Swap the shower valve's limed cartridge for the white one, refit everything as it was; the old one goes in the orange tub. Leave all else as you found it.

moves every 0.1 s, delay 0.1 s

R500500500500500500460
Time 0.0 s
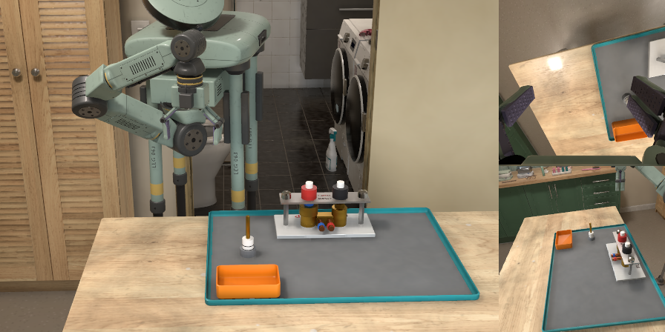C522 R462659684500600500598500479120e391642720

R502497497500510500460
R505492492500525500460
R508493489500536500460
R510499487500541500460e512486502
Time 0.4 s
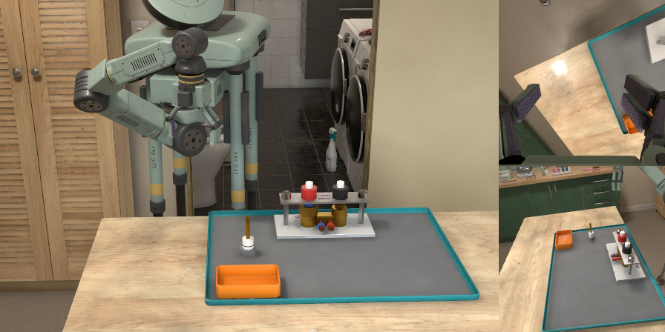C522 R463657681500600500589500455103e393638721

R511503486500545500460e511496493
R511506486500546500460e510501489
R511508486500546500460e509502490
R510510486499545500464e508502491
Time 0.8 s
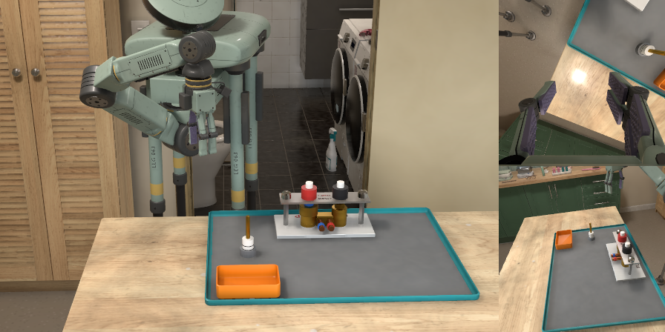C522 R468659675500600501541501409067e398634719

R509513487499542500500e506504491
R508517489500536500500e503510488
R506515492500524500500e501509491
R503507497499510500500
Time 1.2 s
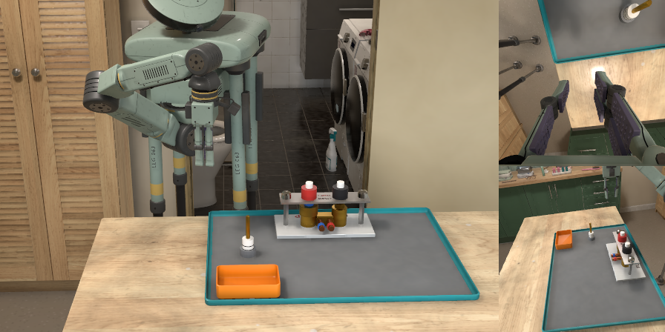C522 R472666669500600501481501402035e401637714

R500501500
hold
hold
B500502501
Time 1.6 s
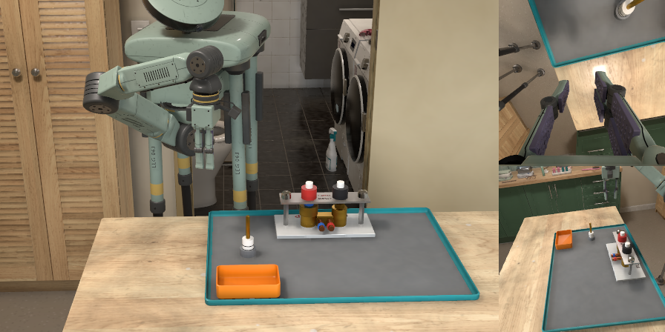C522 R472666669500600500479500402035e401637714

B499507505
B499514510
R502500500500500500500 B498520514
B497527518
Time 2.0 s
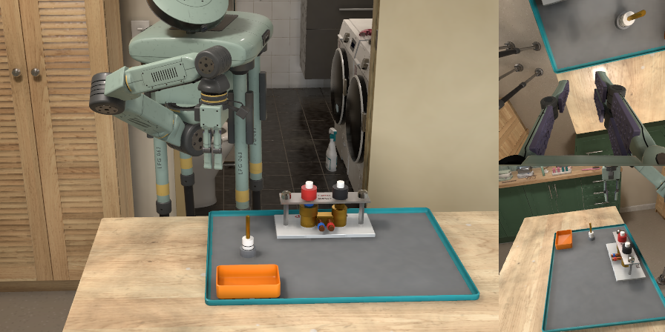C522 R479666669500600500481500402035e405637713

B496531521
B496535524
B496538527
B495539528
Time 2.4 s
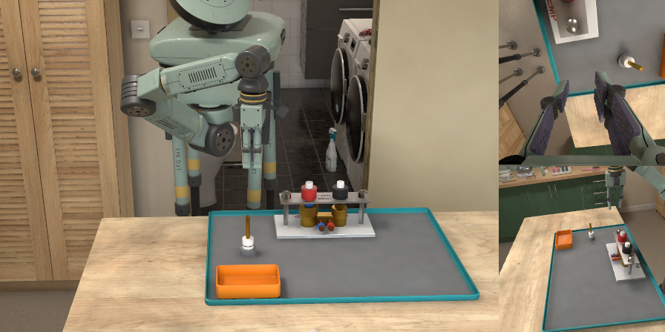C522 R508666670500600500489500401035e433637707

B495539527
B496538526
B496536525
B496533523
